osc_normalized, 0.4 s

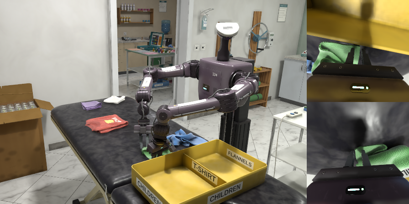R 562 -38 854, 16 32 -94, -79 60 7, 22. L 584 128 853, -3 -25 -97, 99 12 -7, 21. Base. Camera 1244 1192 1576, -49 -82 -31, -86 51 2

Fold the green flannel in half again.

[-0.016, 0.011, 0.000, 0.006, 0.003, 0.002, 0.75, -0.023, -0.002, -0.006, -0.001, -0.002, 0.005, 0.76, 0.000, 0.000, 0.000]
